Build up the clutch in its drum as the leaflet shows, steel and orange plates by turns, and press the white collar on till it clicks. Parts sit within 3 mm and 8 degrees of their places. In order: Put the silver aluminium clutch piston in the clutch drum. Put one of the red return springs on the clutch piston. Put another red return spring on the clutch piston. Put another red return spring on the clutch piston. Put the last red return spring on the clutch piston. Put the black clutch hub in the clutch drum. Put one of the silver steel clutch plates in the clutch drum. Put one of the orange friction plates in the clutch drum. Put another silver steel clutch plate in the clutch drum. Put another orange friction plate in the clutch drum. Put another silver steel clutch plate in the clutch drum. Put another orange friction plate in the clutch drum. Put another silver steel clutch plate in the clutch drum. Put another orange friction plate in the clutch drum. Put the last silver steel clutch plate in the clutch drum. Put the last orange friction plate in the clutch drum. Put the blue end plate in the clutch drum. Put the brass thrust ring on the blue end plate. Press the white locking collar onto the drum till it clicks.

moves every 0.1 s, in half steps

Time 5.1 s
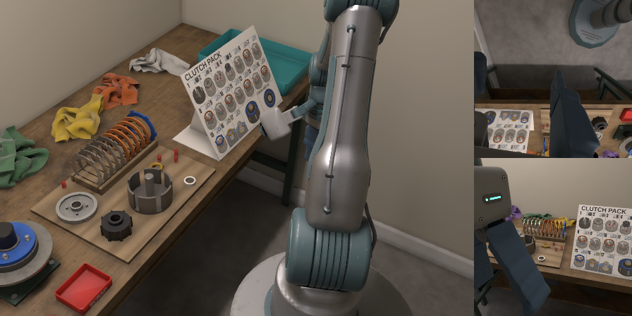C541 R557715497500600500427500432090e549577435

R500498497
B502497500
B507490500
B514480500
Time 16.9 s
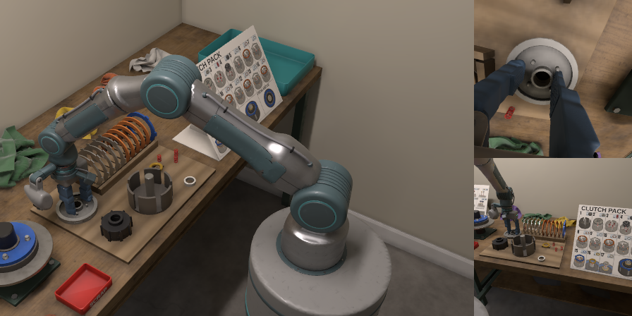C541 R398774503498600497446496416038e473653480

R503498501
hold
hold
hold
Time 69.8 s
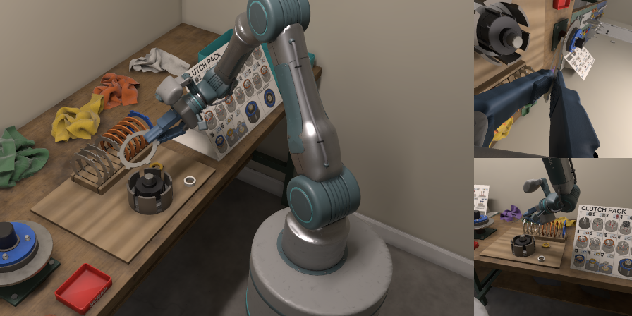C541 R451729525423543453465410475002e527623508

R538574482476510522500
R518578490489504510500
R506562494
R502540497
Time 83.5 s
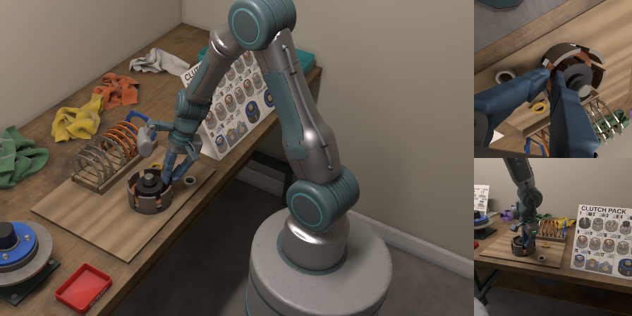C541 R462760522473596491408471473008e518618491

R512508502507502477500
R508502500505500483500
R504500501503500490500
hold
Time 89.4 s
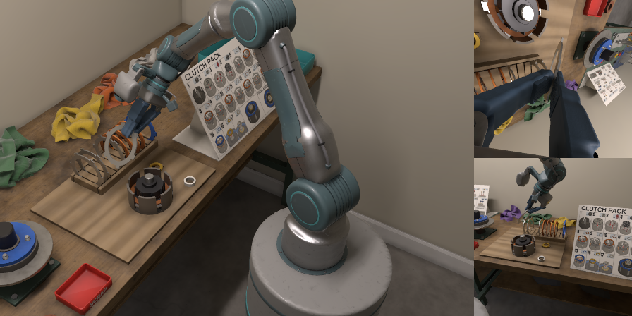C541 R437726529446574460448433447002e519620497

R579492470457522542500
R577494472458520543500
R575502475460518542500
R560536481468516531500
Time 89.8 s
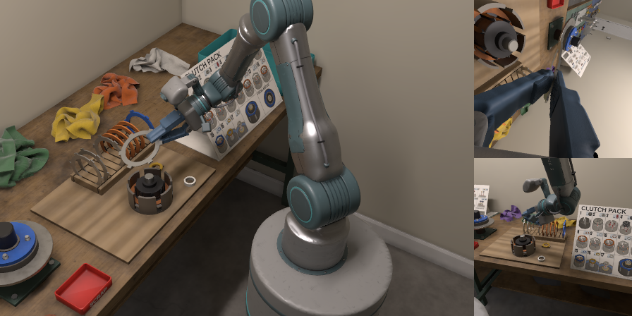C541 R453727524420539454468408478002e528621506

R540572486477510521500
R518588490487504511500
R505582496
R500558496
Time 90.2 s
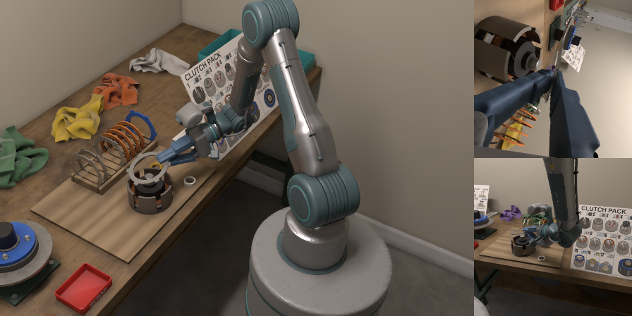C541 R457745523417529453474404487002e525635522

R502536497
R502516497
hold
hold
hold
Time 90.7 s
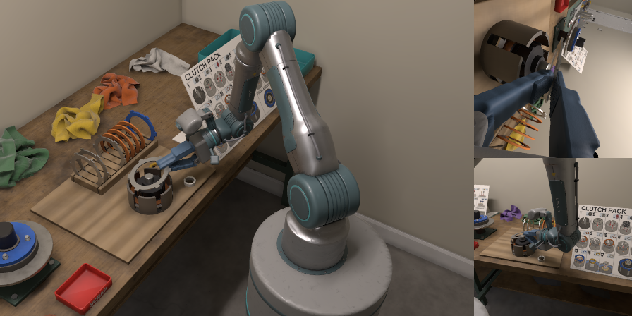C541 R457748522417530453473405486002e523639525

hold
hold
R498498496
hold
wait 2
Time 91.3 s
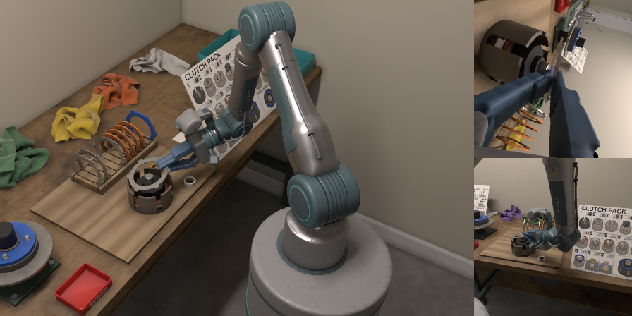C541 R457748522417530453473405486002e523639525

R501510498
R499524497
R499526497
R501520498501500498510
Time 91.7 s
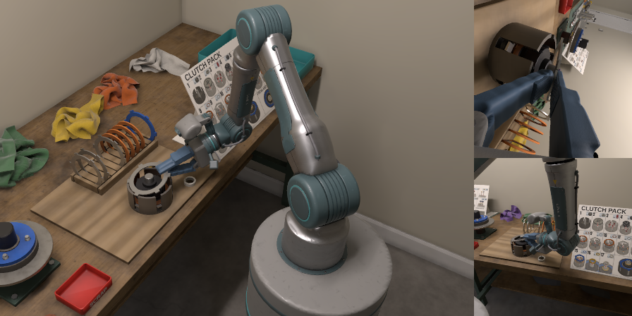C541 R456753522417530453474405486002e522642527

R501510498
R501502498502500501504
hold
hold
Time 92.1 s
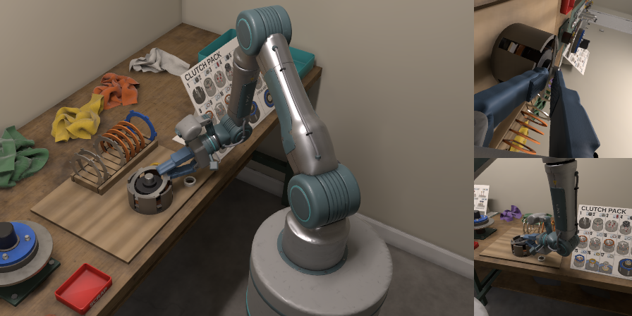C541 R457754522417531453473405485006e522643528

hold
hold
hold
hold
R511496502506500485500
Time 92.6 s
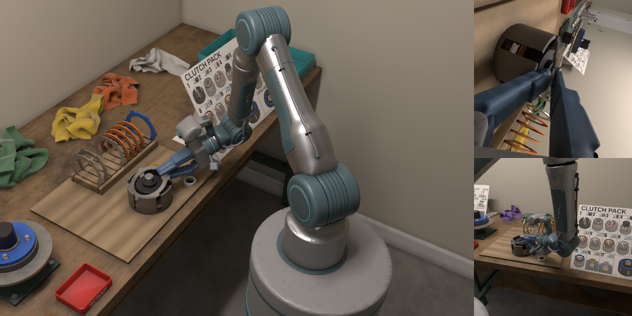C541 R457755522417532453472405485006e521643528

R521494508515500470500
R515498502530500448500
R505506496541500429500
R500512493544498424500
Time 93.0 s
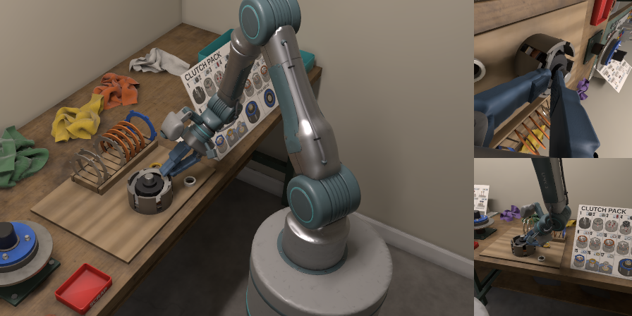C541 R460755523435566462442425469006e523627511

R503518499541500429500
R505518507532500445500
R509516508523500460500
R515516506517500471500
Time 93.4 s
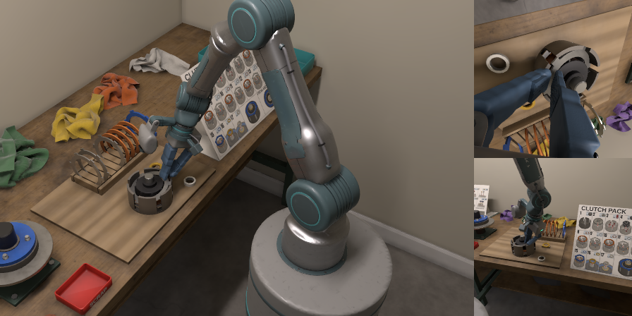C541 R461759524472594483417467454006e518620496

R515512506514500476500
R511510504512500479500
R506506501510502483500
R505500499506502490500
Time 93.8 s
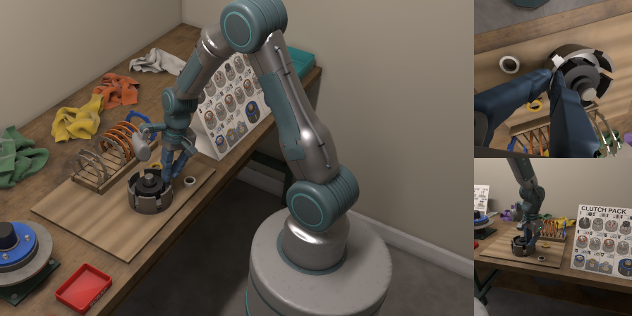C541 R462761525486599491414483453006e514621493

hold
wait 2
R501498498
hold
R501490498503498495500
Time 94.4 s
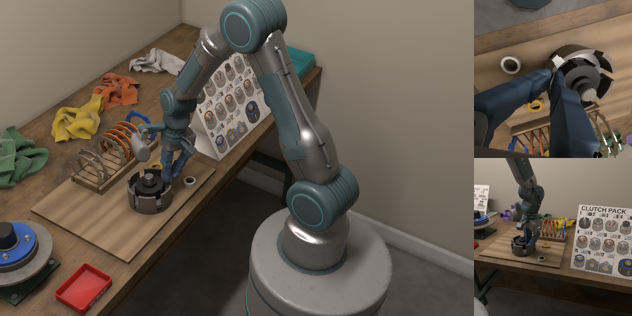C541 R462761525486599491413484453006e514620492

R498474499508498486500
R498462499510500487500
R500462500
R497454510501498498506
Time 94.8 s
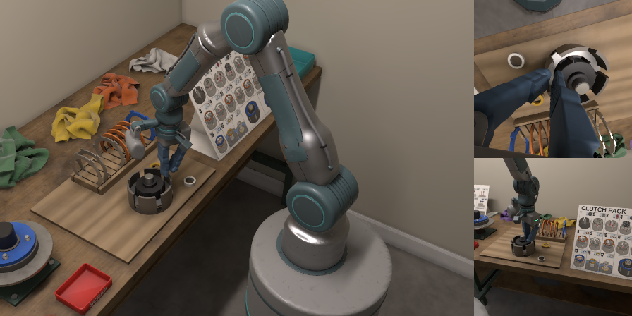C541 R462755525493600496413492452006e515618488

R486438524501492498500
R467438546501484498500
R447452573502476497500
R433474592502470497500
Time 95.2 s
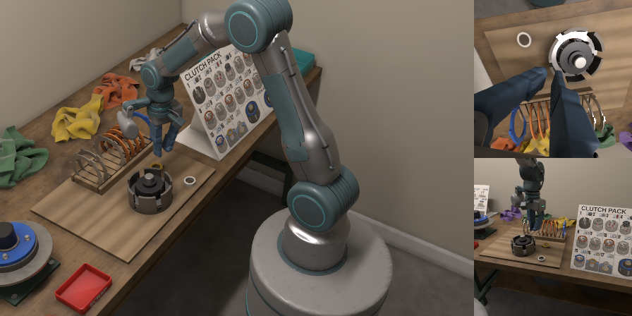C541 R454743535495600496419494442012e514619489

R428490599504468498500
R428496599504468498500
R428498600506468497500
R432500594506470497500
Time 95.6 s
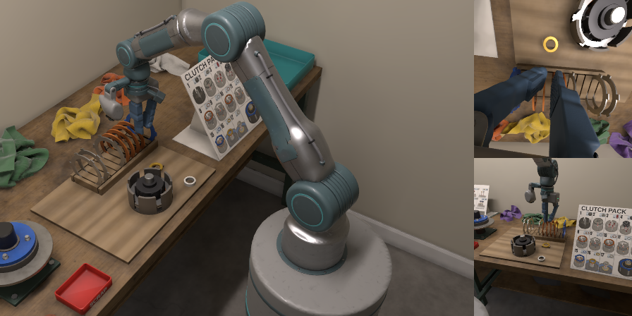C541 R438742557499600498435498424012e502633502

R439504580504474499500
R454510559503480500500
R474514537503486501500
R487512517
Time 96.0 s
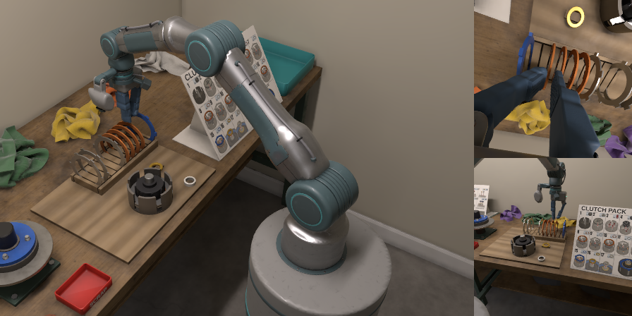C541 R428744571501600499448500415012e494647510

R496504505
R500498500
hold
hold
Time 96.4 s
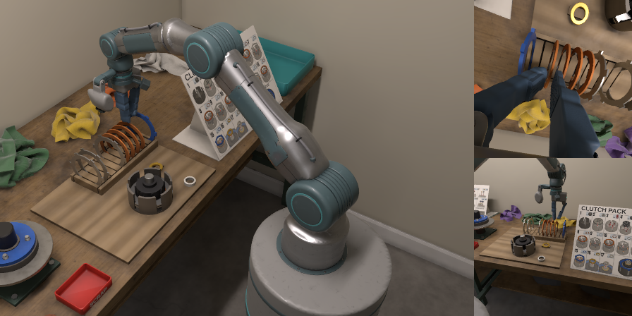C541 R427745572500600500448500414012e494648511

R502498499500498500500
R502500499
R502508499
R502518499
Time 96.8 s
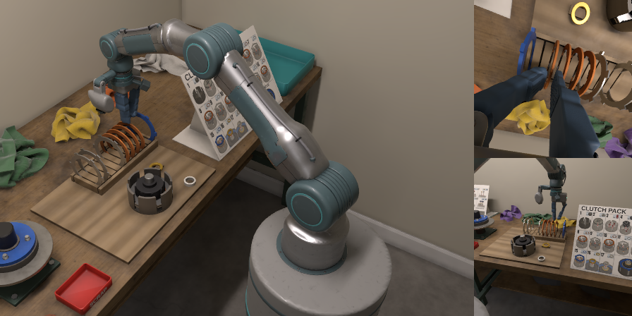C541 R427746572500600500449500414012e493648511

R502528499
R503532498
R503528498
R502520499
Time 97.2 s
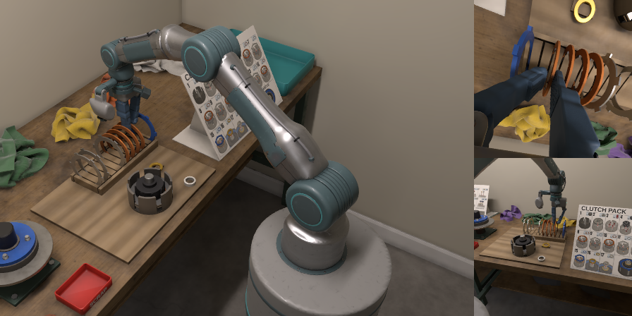C541 R427753572500600500449500414012e492651512

R505510504
R507502508
R507498505
R505498501
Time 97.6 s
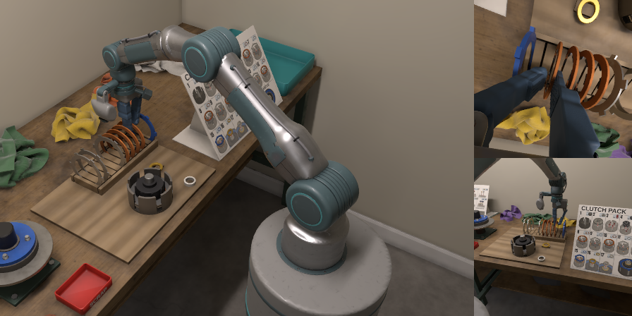C541 R428754573500600500449500414012e492652513

hold
R502498499500500500488
hold
hold
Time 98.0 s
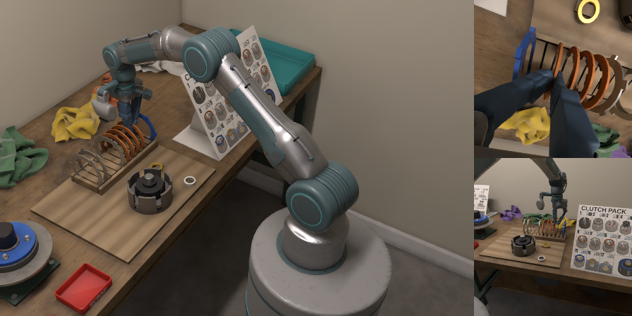C541 R428754573501600500449500414003e492652513

R502496499
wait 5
R503496498
hold
hold
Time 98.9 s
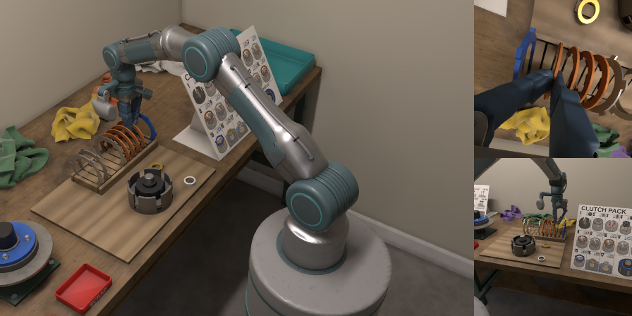C541 R428754573500600500449500414003e492651513

hold
R502482499
R502462499
R502436499
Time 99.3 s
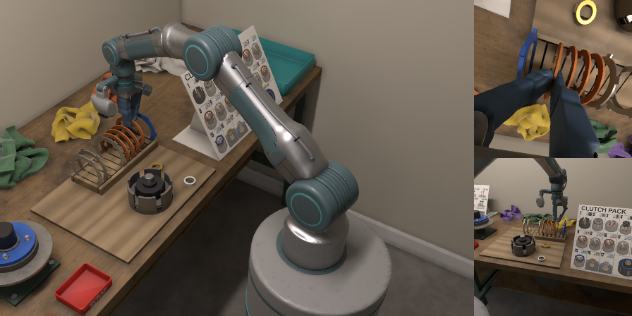C541 R428749573501600500449500414003e493650512

R506418494499502503500
R515406475489508513500
R527408452480516526500
R540434428471522537500
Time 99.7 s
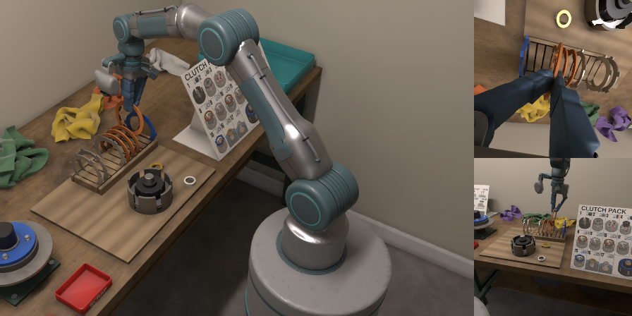C541 R432731566487599491443485419003e502638508

R546464414462528544500
R546484408459530548500
R544490410458530549500
R546492413460528548500
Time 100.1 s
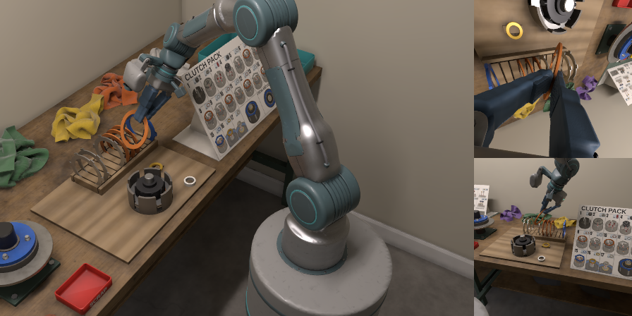C541 R441728549454585474439448440003e520622502

R547490413461528548500
R548492414461530548500
R548500417461530548500
R546526422463528546500
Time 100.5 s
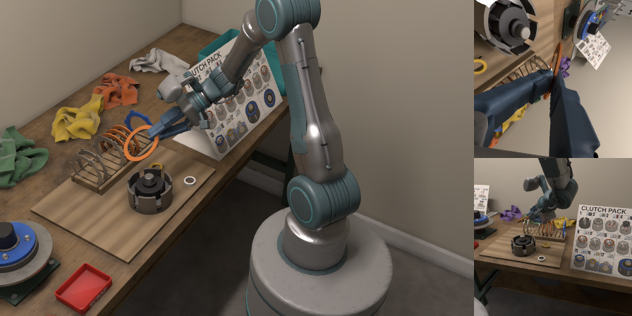C541 R453728529418549469457413476003e531617500

R540554435468524540500
R527574459479516526500
R513580481490508511500
R505566491497502503500
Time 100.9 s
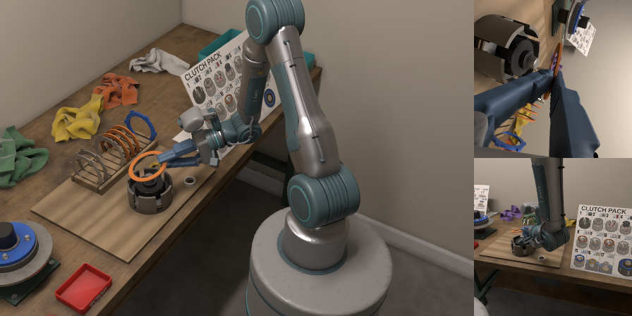C541 R457744521409530473471405493003e526630517

R502542494
R501518496
hold
R501498498
hold
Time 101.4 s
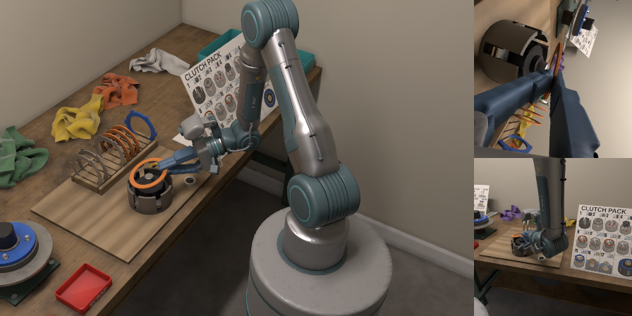C541 R458748521409531473470405492003e524635521

hold
hold
R499498498
hold
hold
R501498498
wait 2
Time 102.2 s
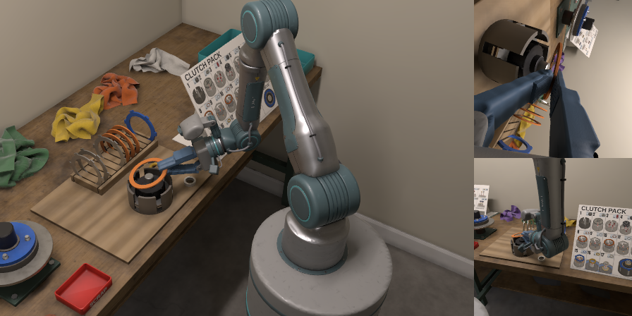C541 R457748521409531473470405492003e524635521

R501512496
R504524495
R503526497
R501522498500500500510
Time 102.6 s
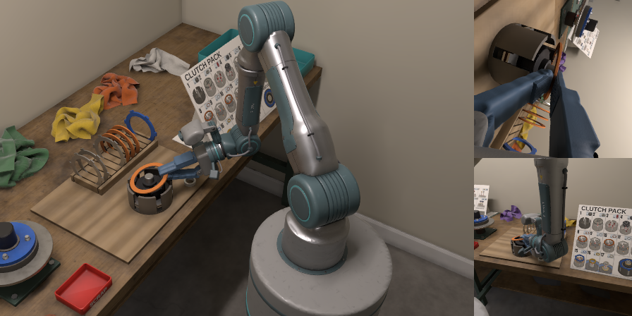C541 R458752520409530473471405492003e523639524

R501512498500500500503
hold
hold
hold
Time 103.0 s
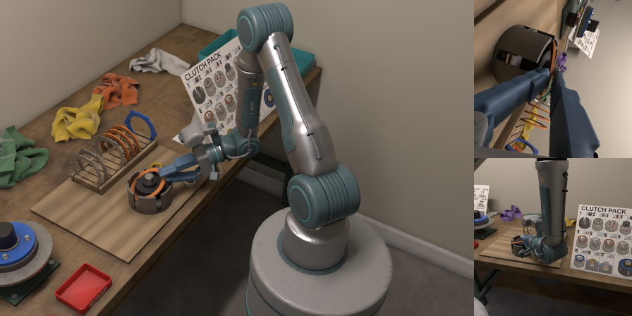C541 R458754520409530473471405492008e522640526

hold
hold
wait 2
R512498502505500485500
R522498504510500466500
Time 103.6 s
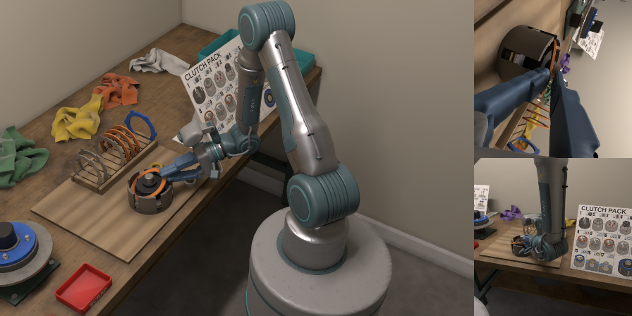C541 R459754521411538474463408490008e523638524

R515500498517498443500
R504506495523498423500
R497510495523500426500
R500512500520502437500
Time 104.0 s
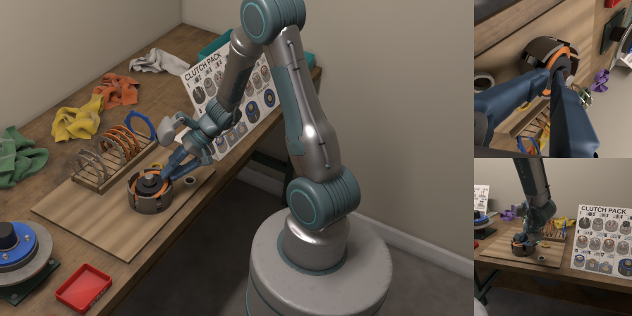C541 R461756520442579482424439478008e524620501

R506514502517500447500
R510514503514500456500
R516516503512502462500
R518514503510500468500
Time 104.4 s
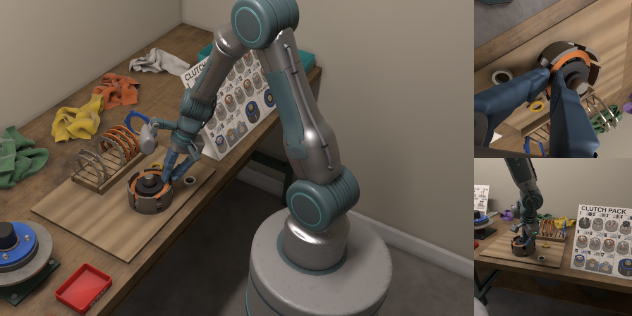C541 R462759522467594490410466474008e519618492

R516512503509500471500
R512508502507500477500
R506504500505500483500
R504500499503500490500
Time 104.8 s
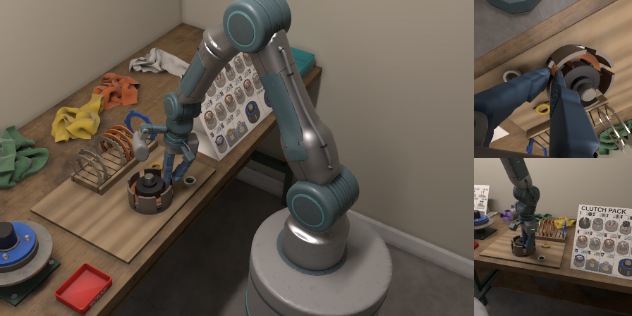C541 R464761522484599495405484472008e515619490

hold
hold
R501484498503502490500
R500468500505502483500
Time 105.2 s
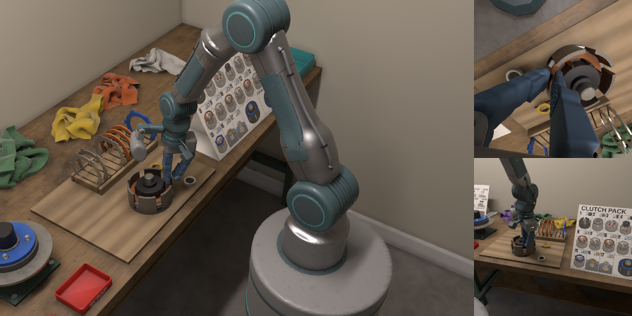C541 R464760522488599496405487473008e515618489

R498460499504500487500
R498458499502498494503
R484444504500492500500
R464432508500486500500
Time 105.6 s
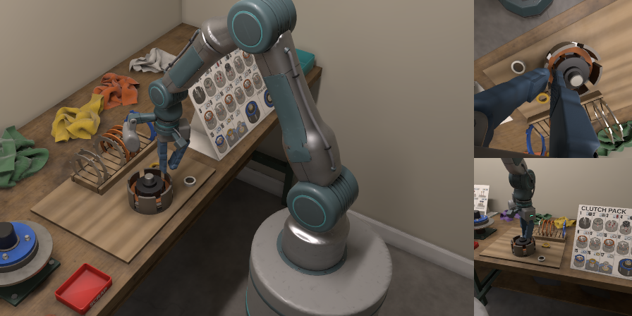C541 R460748523493600497405493468011e517616484

R427442516503474499500
R396460522503460497500
R381480525502454496500
R378494525502454496500
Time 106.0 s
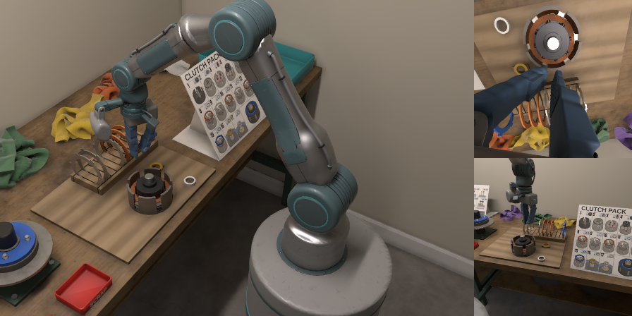C541 R438741528497600498418496442011e508621486

R378498525504454498500
R379498524503454500500
R393502523503458500500
R412508519503466500500
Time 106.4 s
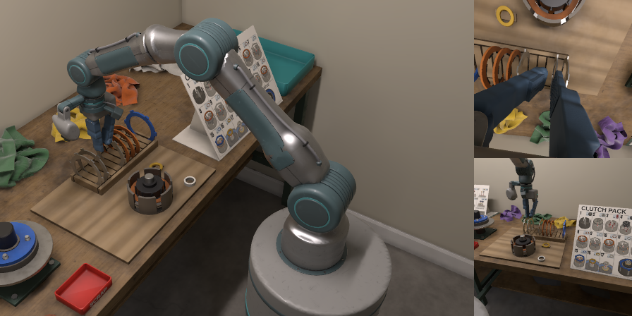C541 R413742534500600499441499419011e491636491

R441510512501476502500
R467512508501486502500
R489508505
R498502501
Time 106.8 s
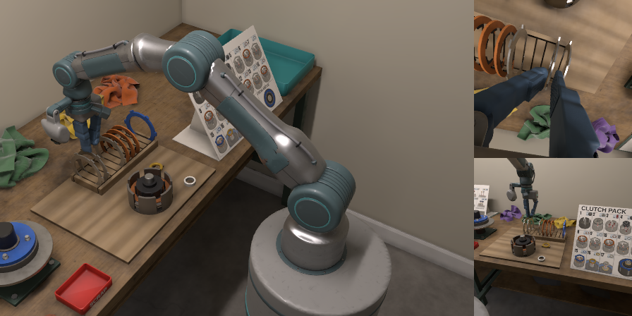C541 R406744535500600500449500414011e484644493

hold
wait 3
R505496501
hold
hold
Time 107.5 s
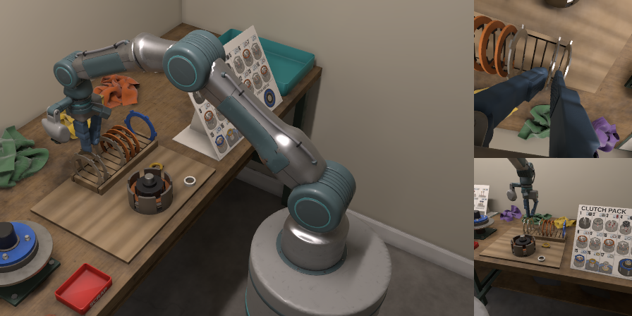C541 R406744535500600500449500414011e484644493

R503498501
hold
R503500501
R504508500
R504518500
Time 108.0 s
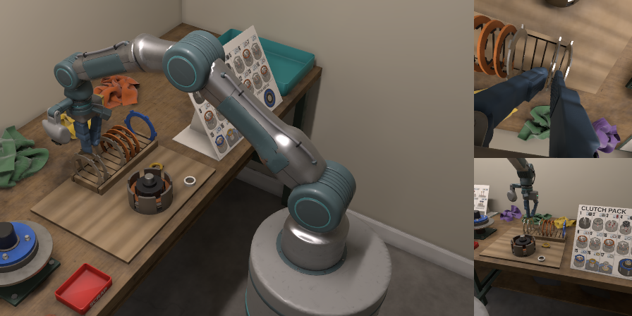C541 R406746535500600500449500414011e484645493

R504526500
R503530501
R503528501
R503522501
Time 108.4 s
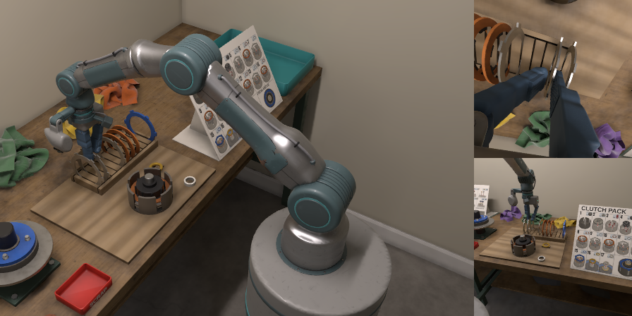C541 R406753535500600500449500414011e482647494

R503510501
R504500502
hold
hold
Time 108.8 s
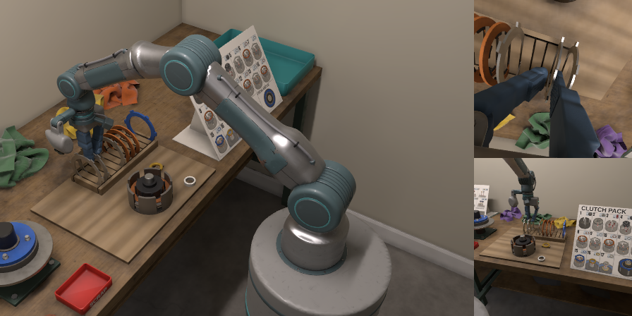C541 R406753536500600500449500414011e482648494

R503496501500500500489
hold
hold
hold
hold
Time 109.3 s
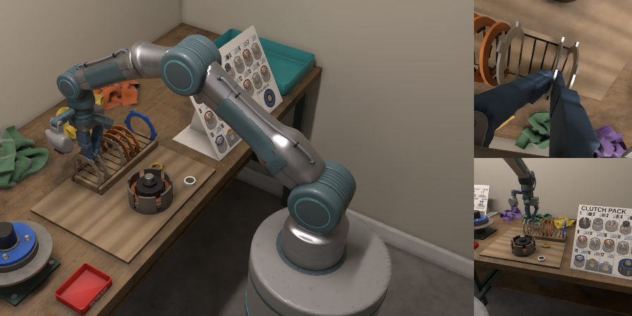C541 R406753536500600500449500414002e482648494

R504498500
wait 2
R504484500
R504466500
R503438501
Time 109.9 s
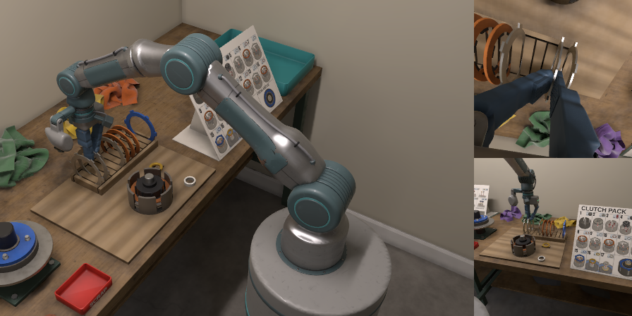C541 R406750536500600500449500414002e483646494

R506420499499500503500
R524412493488506512500
R547420486476512523500
R568446482467516534500
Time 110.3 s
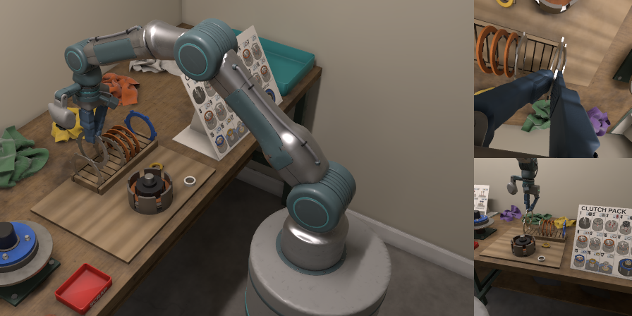C541 R411734534491599492445488417002e493635493

R582476475457518540500
R586492474454520542500
R586494474454522542500
R587492476455522543500
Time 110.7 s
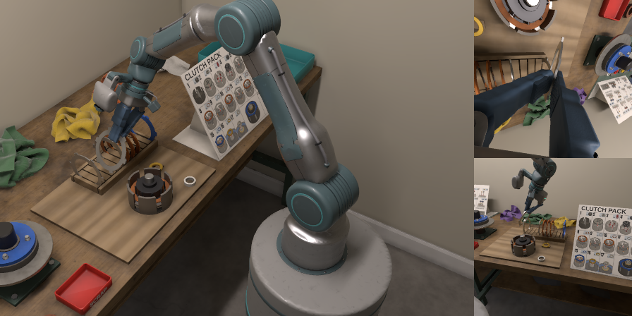C541 R429730529458584466444447436002e513622496

R588490477455522545500
R587490478454522545500
R585494481455522543500
R579516483459520539500
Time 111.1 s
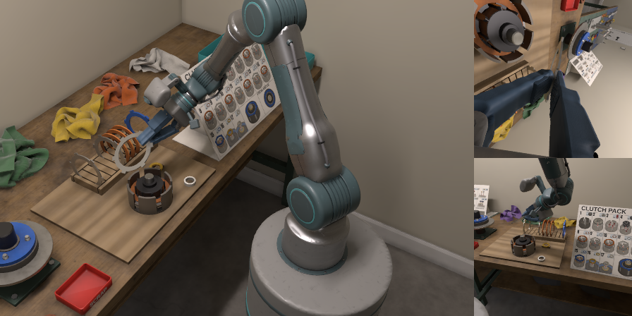C541 R447729525427551454460414468002e526621504

R568542486466516535500
R540568492480510520500
R515578495491502507500
R501564494
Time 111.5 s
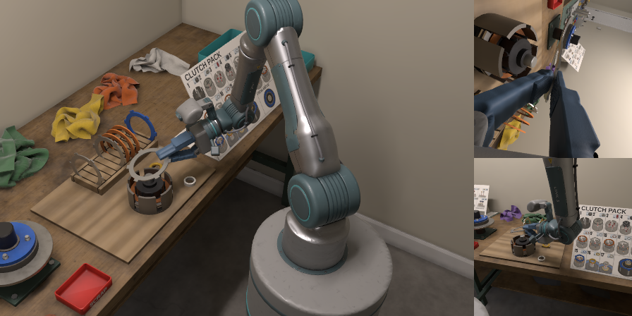C541 R457742523416529454474404486002e525634521

R500542496
R500518496
hold
hold
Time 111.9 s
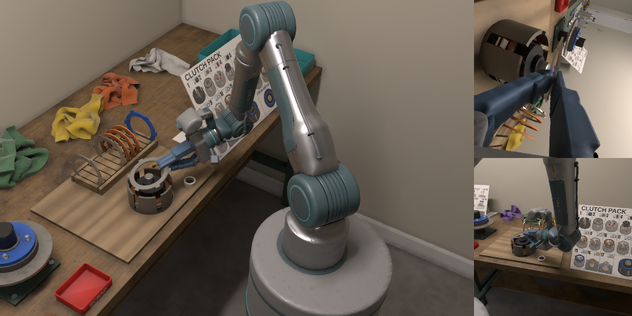C541 R457748523417530453474405486002e524638525

R501498498
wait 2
R499498497
R499498495
hold
